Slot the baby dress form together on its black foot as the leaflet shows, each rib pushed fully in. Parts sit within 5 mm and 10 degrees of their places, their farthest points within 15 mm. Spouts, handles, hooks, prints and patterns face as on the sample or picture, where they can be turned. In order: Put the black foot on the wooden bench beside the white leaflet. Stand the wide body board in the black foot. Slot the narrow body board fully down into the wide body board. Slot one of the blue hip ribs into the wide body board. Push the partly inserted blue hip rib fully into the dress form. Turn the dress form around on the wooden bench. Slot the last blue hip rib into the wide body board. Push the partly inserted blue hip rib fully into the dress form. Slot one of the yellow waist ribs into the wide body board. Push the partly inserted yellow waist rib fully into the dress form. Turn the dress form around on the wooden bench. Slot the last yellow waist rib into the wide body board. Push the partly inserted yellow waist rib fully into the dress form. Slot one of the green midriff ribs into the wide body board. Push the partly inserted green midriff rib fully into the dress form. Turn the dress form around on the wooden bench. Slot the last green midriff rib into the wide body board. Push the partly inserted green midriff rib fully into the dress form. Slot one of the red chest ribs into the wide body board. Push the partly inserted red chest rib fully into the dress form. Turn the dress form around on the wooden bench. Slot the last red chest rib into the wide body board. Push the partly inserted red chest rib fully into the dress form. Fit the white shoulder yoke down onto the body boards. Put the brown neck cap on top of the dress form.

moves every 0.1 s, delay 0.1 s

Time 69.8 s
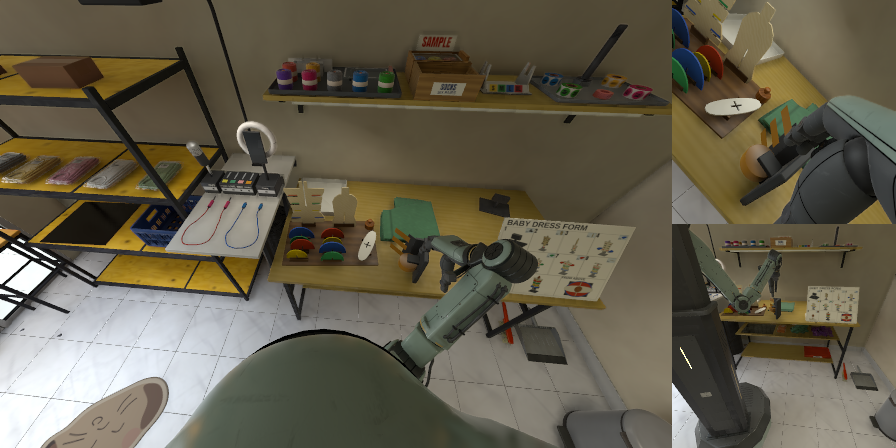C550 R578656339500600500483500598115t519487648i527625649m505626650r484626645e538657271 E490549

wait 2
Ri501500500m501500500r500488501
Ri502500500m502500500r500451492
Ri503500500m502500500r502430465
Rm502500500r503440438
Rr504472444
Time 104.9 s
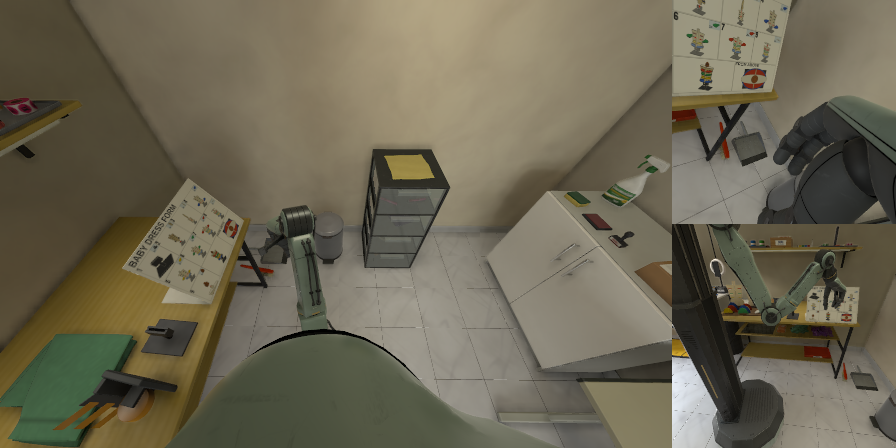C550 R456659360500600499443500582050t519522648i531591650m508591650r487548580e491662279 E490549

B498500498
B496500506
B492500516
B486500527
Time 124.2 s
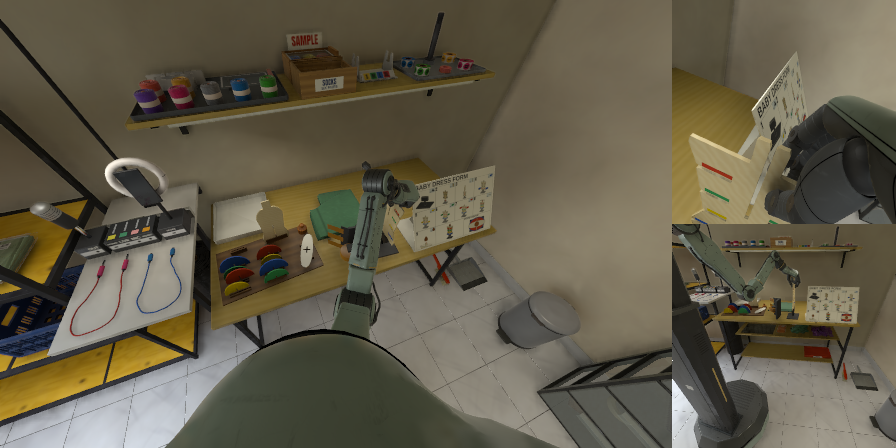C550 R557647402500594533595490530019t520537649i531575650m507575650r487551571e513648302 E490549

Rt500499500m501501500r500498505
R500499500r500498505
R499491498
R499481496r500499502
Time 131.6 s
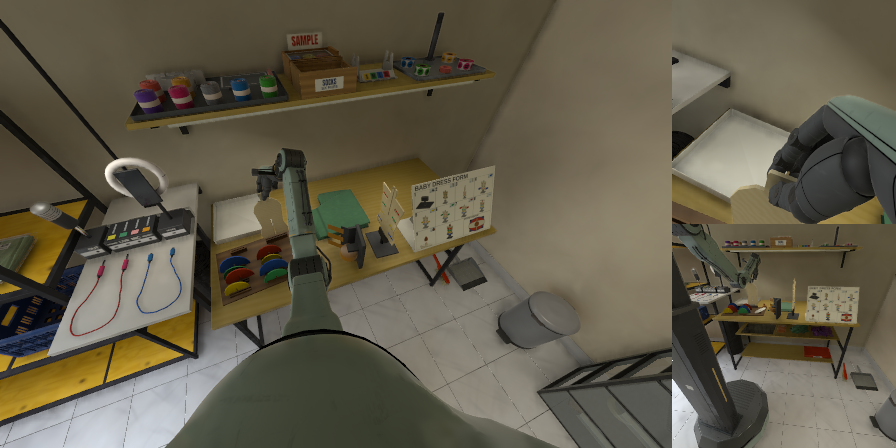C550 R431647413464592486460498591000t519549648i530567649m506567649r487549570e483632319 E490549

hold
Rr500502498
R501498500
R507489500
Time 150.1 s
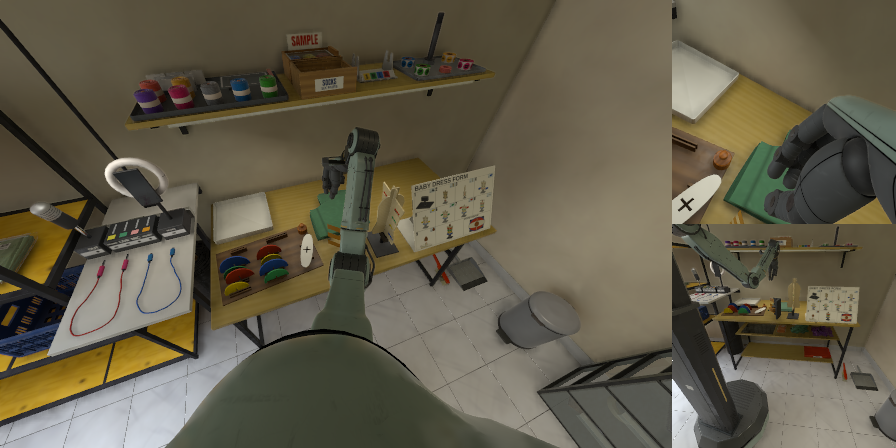C550 R488641404483597484466510594013t520540649i531572650m508572650r487548580e508634319 E490549

R452521488500499505500
R452521488500499505500
R452521488499499505500
R452521487500499505500
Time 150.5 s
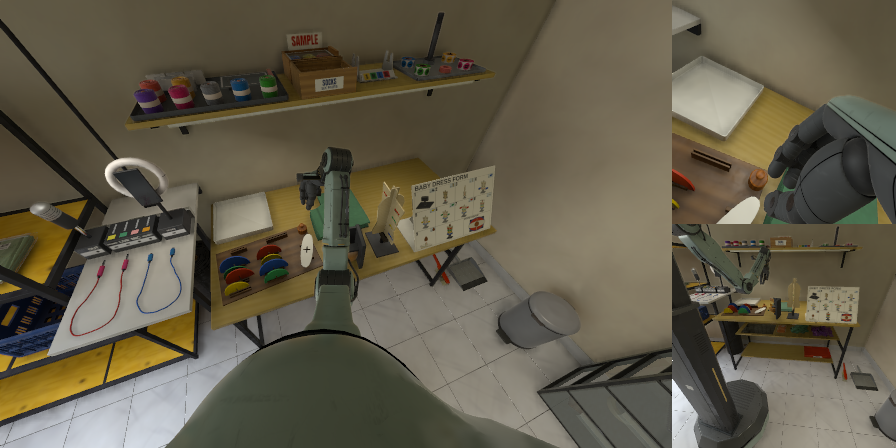C550 R469649399478596483464508593013t520540649i531572650m508572650r487548580e498642312 E490549

R452521487500499505500
R453520486500499505500
R453520486500499505500
R453521486500499505500
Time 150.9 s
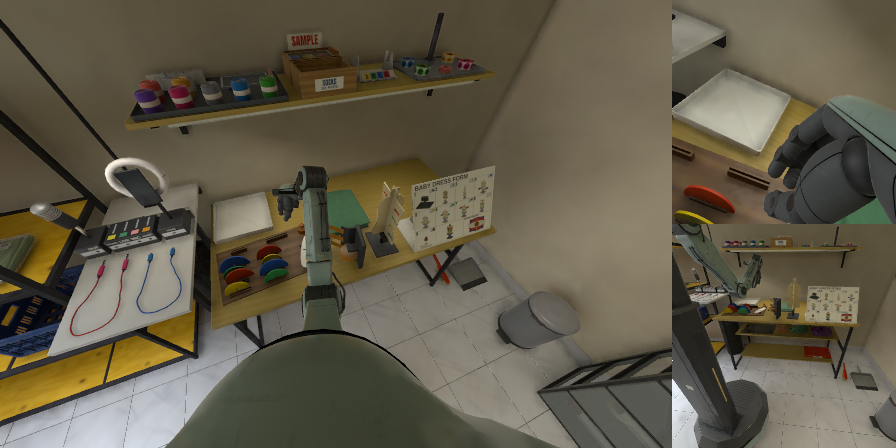C550 R448658393471594483462506592013t520540649i531572650m508573650r487548580e491648304 E490549

R453521486500499505500
R453521485501500505500
R454522485501500505500
R454523484500499505500
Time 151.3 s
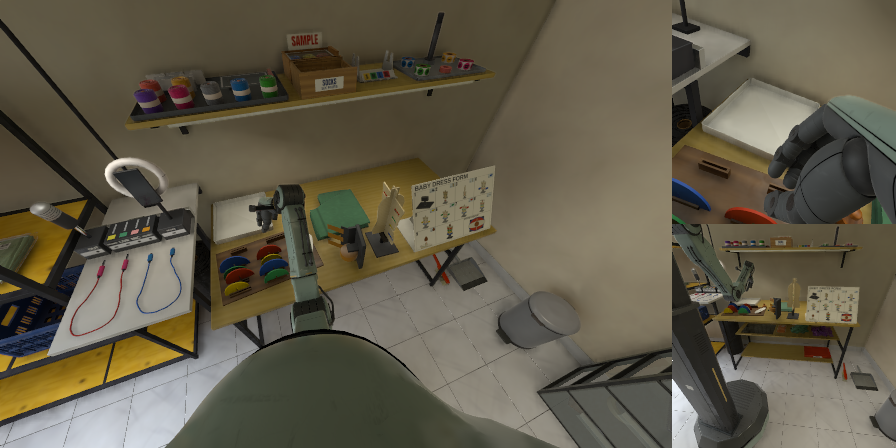C550 R427667386465592483461503592013t520540649i531572650m508573650r487548580e484652296 E490549

R454523485500499505500
R455524485501500505500
R457525485501500505500
R459527485500500505500
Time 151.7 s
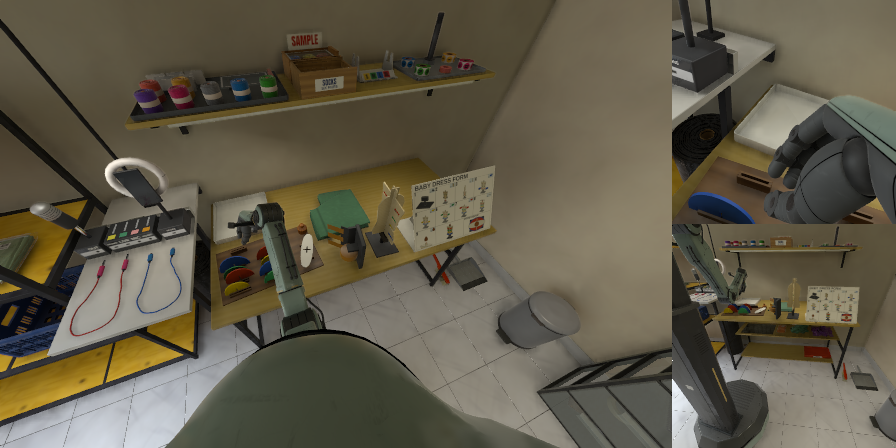C550 R407678380459589482460500592013t520540649i531572650m508573650r487548580e479655289 E490549

R465527487500500504500
R475524490501500503500
R485518494
R494508498
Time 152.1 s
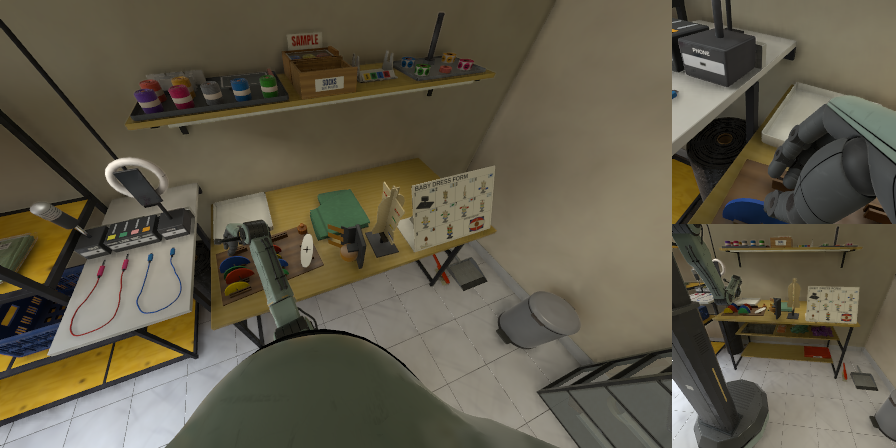C550 R395688375455588482460498592013t520540649i531572650m508573650r487548580e476657285 E490549

R499501500
hold
hold
R499509500
R498519499
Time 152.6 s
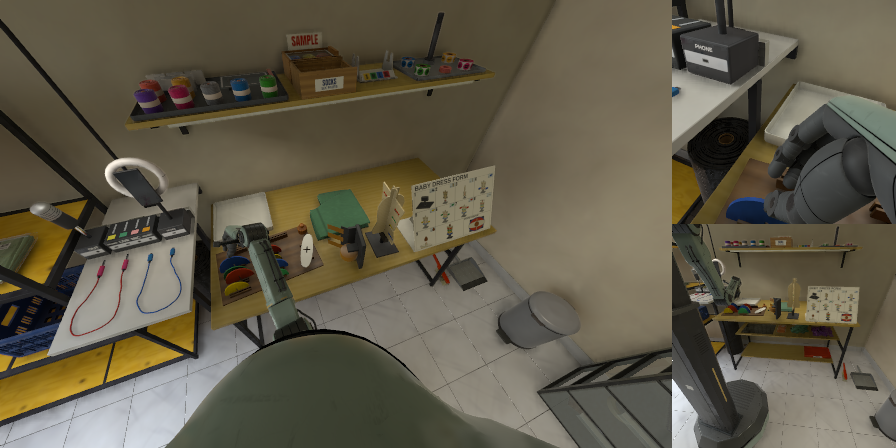C550 R394688375455588483460497592013t520540649i531572650m508573650r487548580e476657285 E490549

R497524498
R496522498
R497519498
R498515499
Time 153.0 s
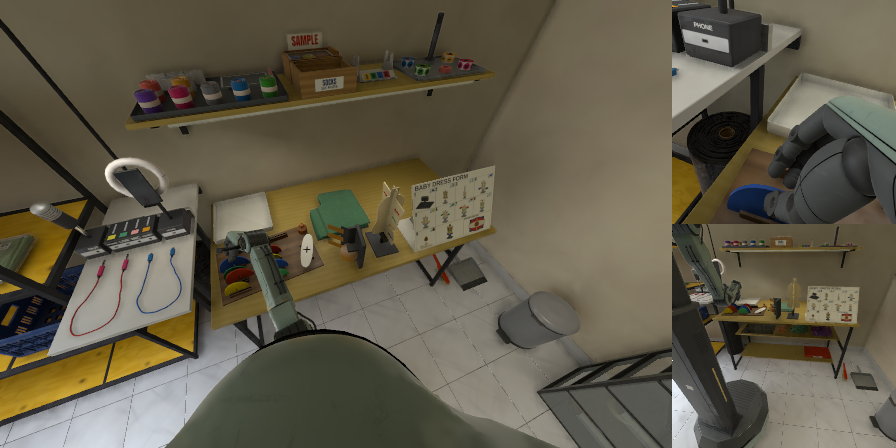C550 R393699374455588483460498592013t520540649i531572650m508573650r487548580e476657283 E490549

R499509499
hold
hold
Rt500502500i500498500m500498500
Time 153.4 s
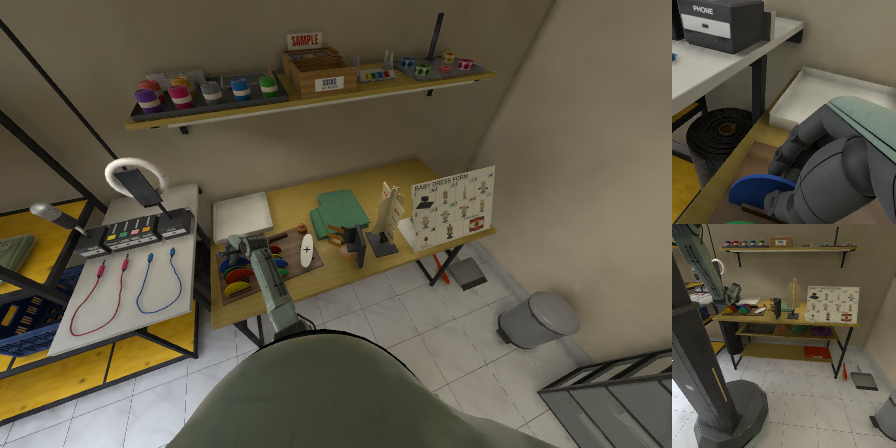C550 R393701374455588483460497592013t520540649i531572650m508572650r487548580e476657283 E490549

Rt500506500i500495500m500495500
hold
Rt500505500i500495500m500495500
Rt499505500i500495500m500495500
Rt499500500i500495500m500495500
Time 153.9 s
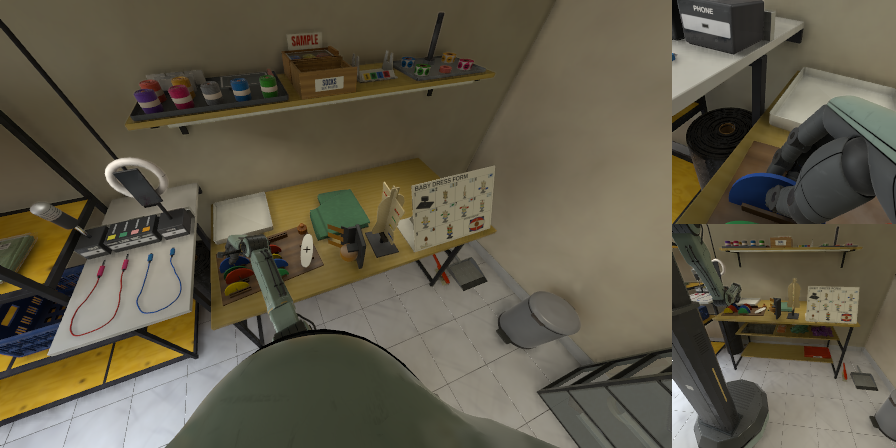C550 R393701374455588483460497592003t520545649i531567650m508567650r487548580e476657283 E490549

Rt500507498i499497499m500497499
Rt502520492i498492496m499493495r500501497
Rt504532486i497488494m499488493r500500496
Rt504534484i497485493m498486491
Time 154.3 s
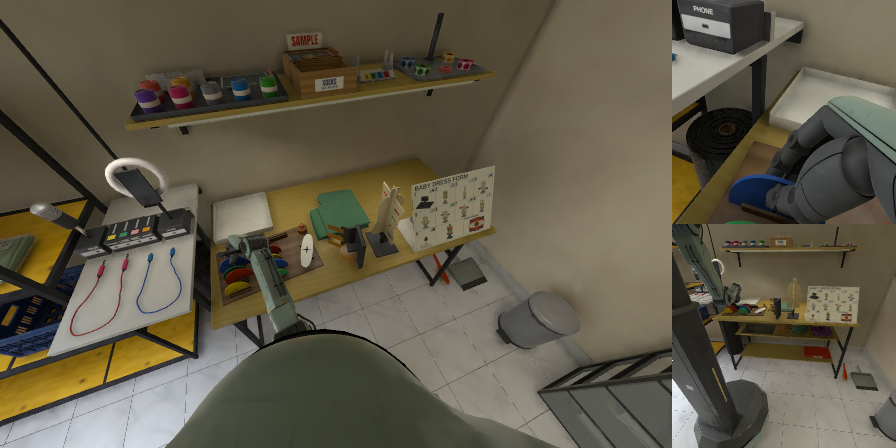C550 R393702374455588483460498592000t520547649i531565650m508566650r487549578e476657283 E490549

R500499500i496484493m498484492r500500497
R500494500r500500497
R500488500t505532485r500500497
R500482500r500501497
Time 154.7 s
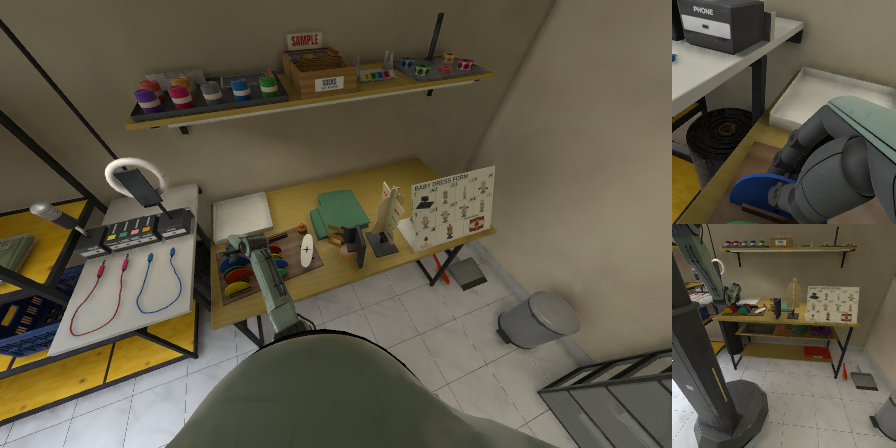C550 R393700374455588483460498592000t519548648i529565650m506565650r487549574e476657283 E490549

R500478500r500501497
R500477500
R500480500499500500500i498483493r500501497
R500489500
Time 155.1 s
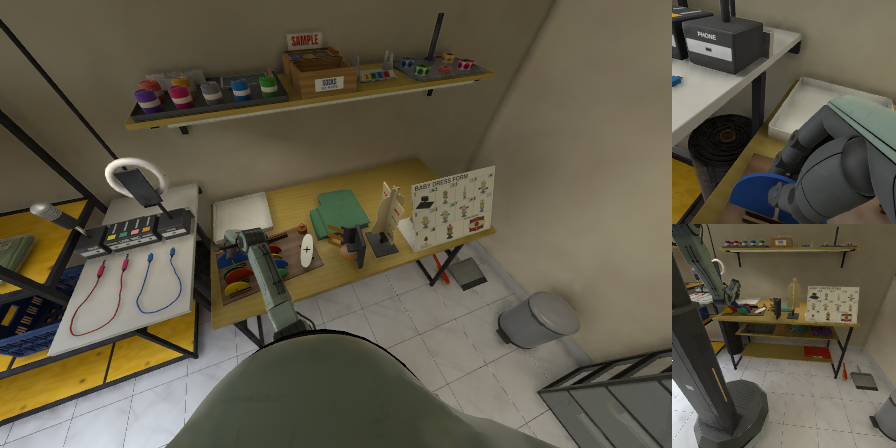C550 R393691374455588483460497592000t519548648i529566650m505565649r487549571e476657284 E490549

hold
R500500500t504532485m501485492r500501498
hold
R500498500500501501500
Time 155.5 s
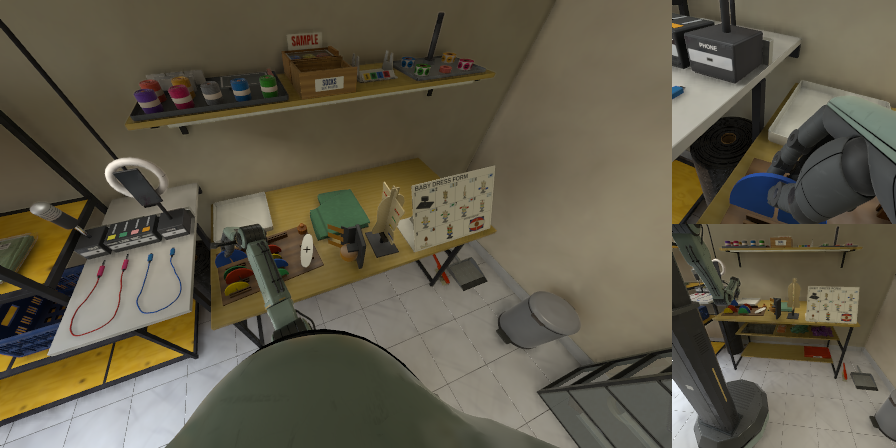C550 R393689374455588482460498592000t519548648i530565650m506565650r487551567e476657284 E490549

R501487500500502502500
R503476500499505503500
R513470499498510504500
R525471497496514506500
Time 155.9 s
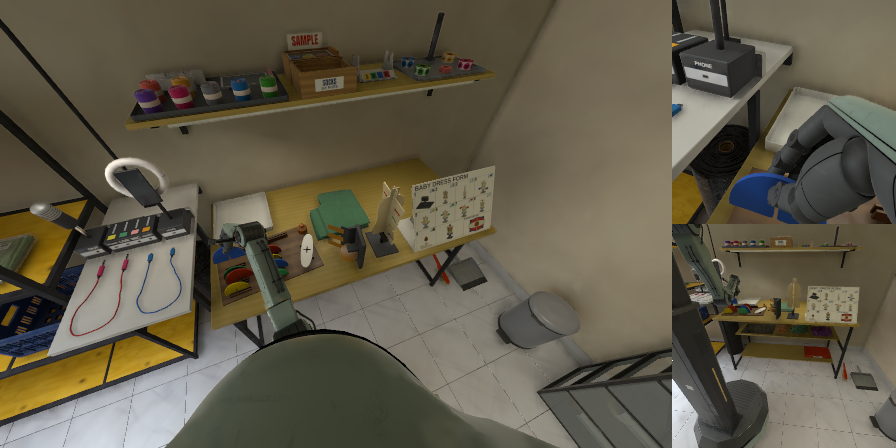C550 R395680374450585485468498595000t519548648i530565650m506565650r487551567e477658283 E490549

R533476496495516507500
R536482496495517507500
R537487496495517506500
R537490495494517506500
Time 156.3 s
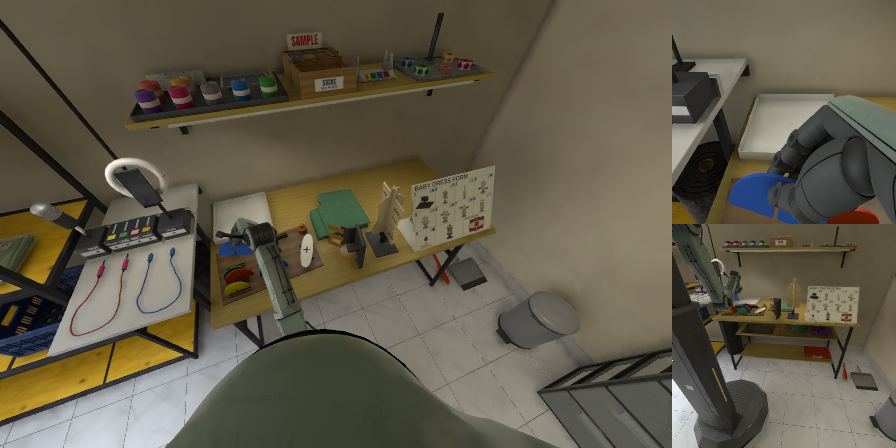C550 R409671373439579494493502600000t519548648i530565650m506565650r487551567e484662275 E490549

R538492495494517507500
R540492494495517507500
R540493494495517506500
R539494494495517506500
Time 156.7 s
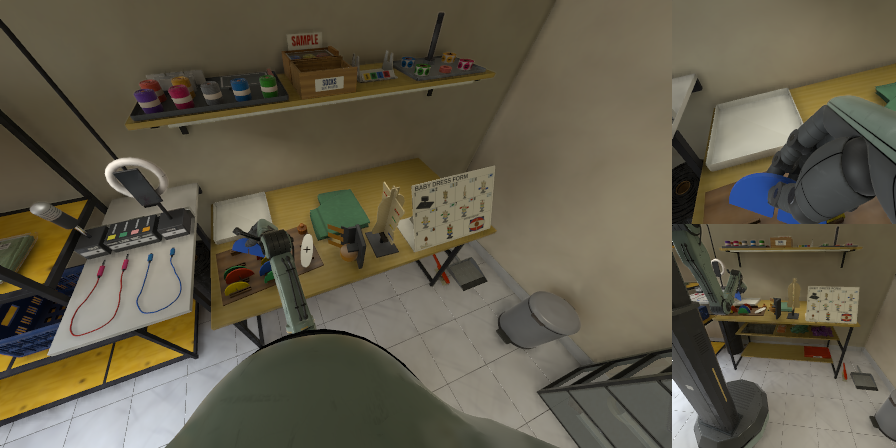C550 R426667371430572505519511598000t519548648i530565650m506565650r487551567e490666266 E490549

R540494494495517506500
R539494493495517506500
R539495493495517506500
R539495493495518506500
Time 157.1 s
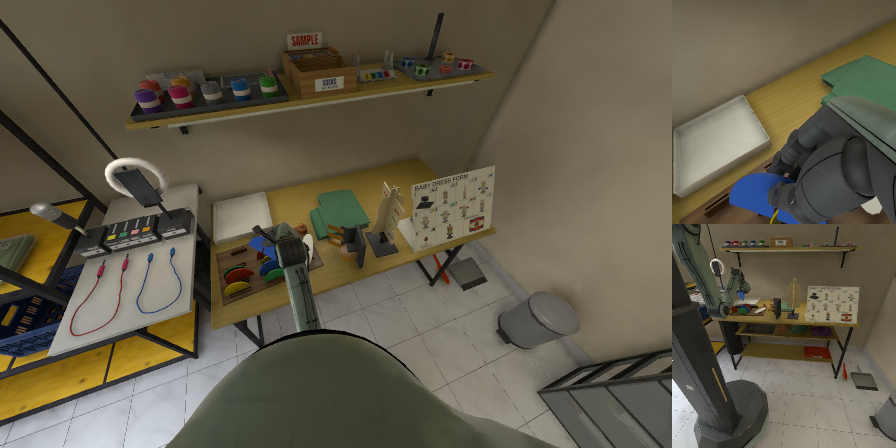C550 R443664369427566519542521589000t519548648i530565650m506565650r487551567e495667258 E490549

R539495493496518506500
R538495492496517506500
R539496492495518506500
R539496493496518506500
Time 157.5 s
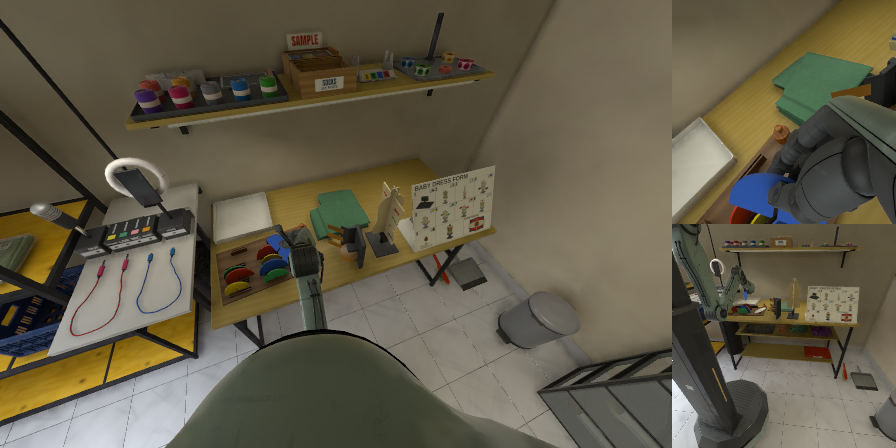C550 R460661366428560535561531573000t519548648i530565650m506565650r487551567e497668251 E490549

R538496492496518506500
R537495492496518506500
R537496492496518506500
R537496492496518506500
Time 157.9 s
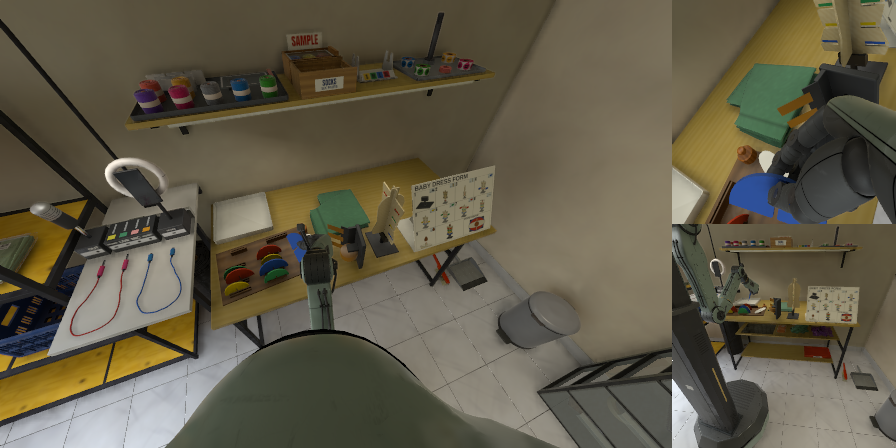C550 R477659363434556550575541552000t519548648i530565650m506565650r487551567e499669246 E490549

R537497492497518505500
R536497492497518505500
R536497492497518505500
R536497493497518506500
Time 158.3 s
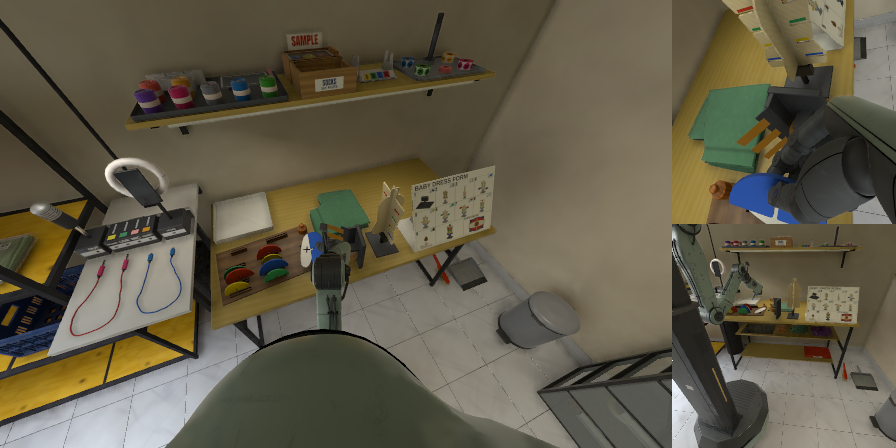C550 R495657360447553566582551526000t519548648i530565650m506565650r487551567e499669245 E490549

R536499493497518506500
R535499493497519505500t503531486i496482492r500501500
R535499494497519504500
R536500494497519505500
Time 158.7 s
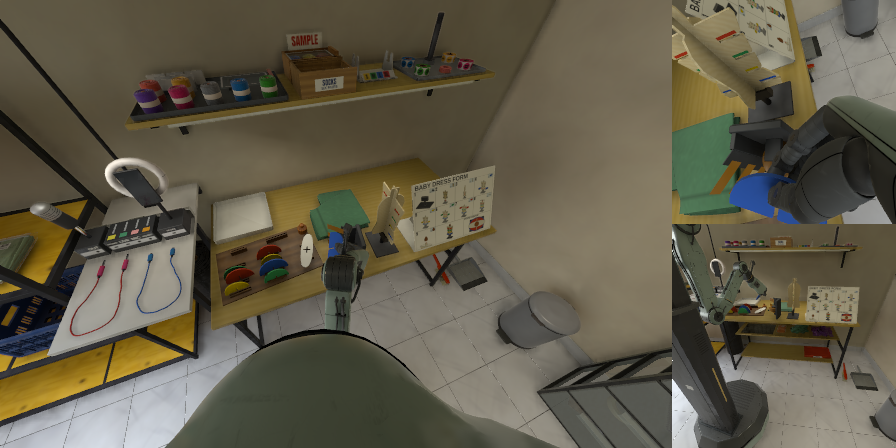C550 R510656357460552576582557504000t519548648i529566650m506565649r486552567e499669246 E490549

R535501494498518505500
R535501495498518504500
R535502496497519504500
R534503497497519505500
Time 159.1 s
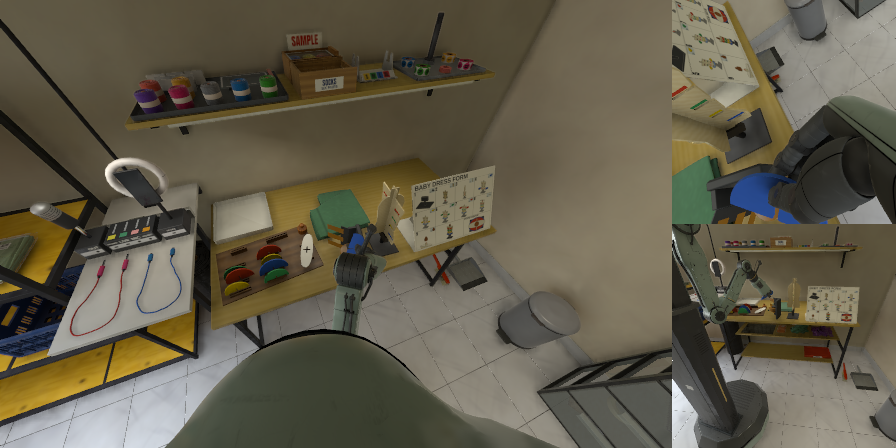C550 R526656355478552583575563480000t519548648i528566650m506565649r486552567e501668250 E490549

R533505498498519505500
R532507499497519504500
R532509501497518504500
R531511504497518504500
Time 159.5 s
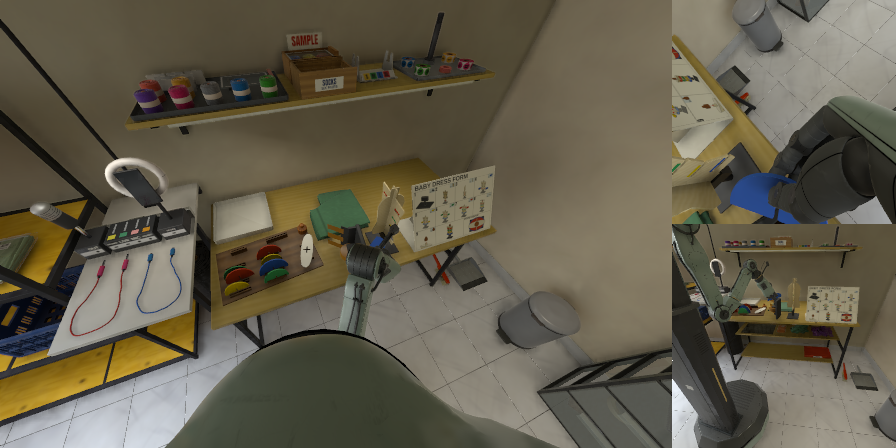C550 R541660355498554584561567458000t519548648i528566650m506565649r486552567e503668257 E490549

R531512506496519504500
R530513508496519504500
R529515513497518505500
R527517518497518505500
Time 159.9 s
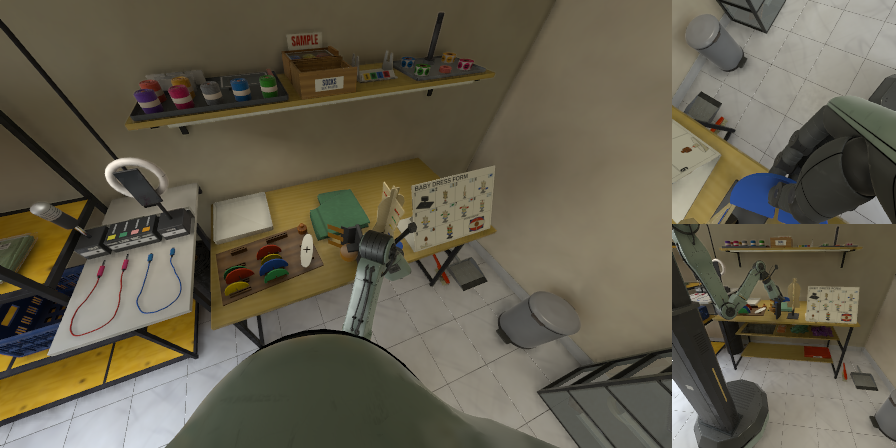C550 R556666359517559579542568440000t519548648i528566650m506565649r486552567e507665267 E490549

R524520524497518505500
R519522529497516505500
R511520528498511504500
R504516523499507502500
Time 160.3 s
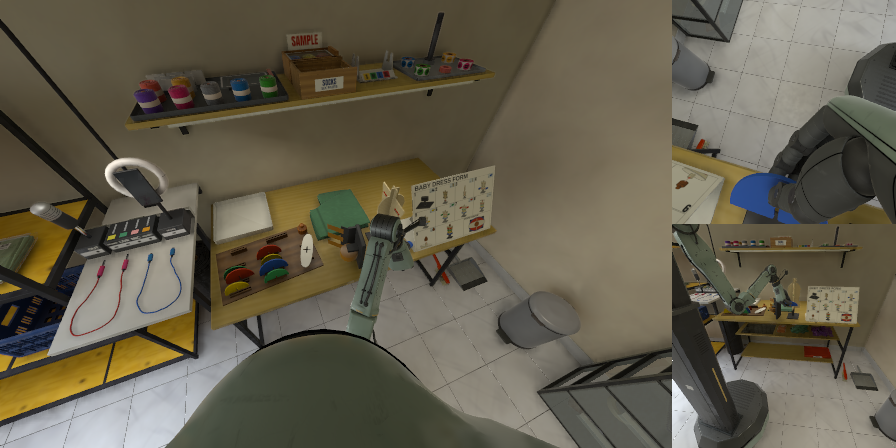C550 R565675370530564571522568430000t519548648i528566650m506565649r486552567e512661280 E490549

R500509512499503501500
R499502503
hold
Rt502531486
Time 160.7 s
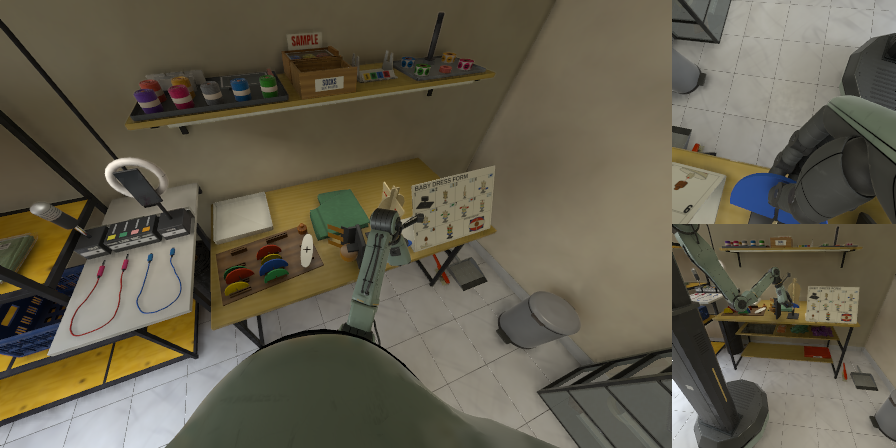C550 R565678373532565570519567429000t519548648i528566650m506565649r486552567e512659283 E490549

R500501500
R500503503501499499500
R499505506502499499500
R498507507
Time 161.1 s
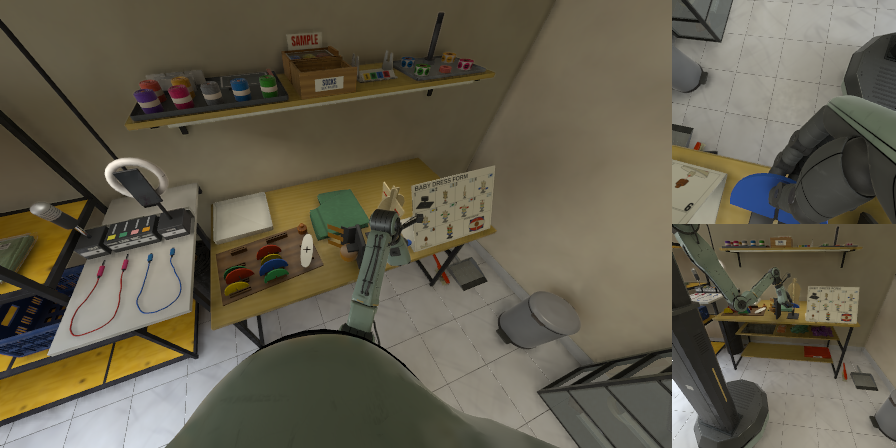C550 R565679374531563571521568430000t518548648i528565650m506565650r486552567e512660282 E490549

R498507508
R498506509500499499500
R497506509499499499500
R497506509
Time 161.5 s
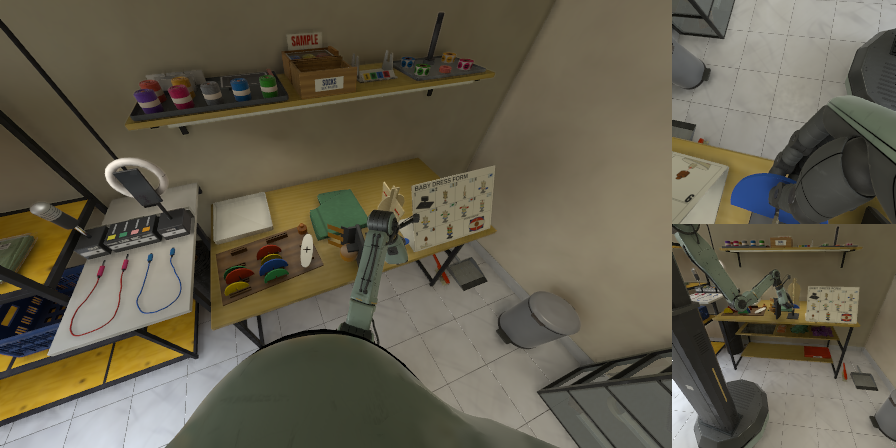C550 R564682378532563571522568430000t518548648i528565650m506565649r486552567e512659284 E490549

R497506509499500500500
R498505506
R499502503
hold
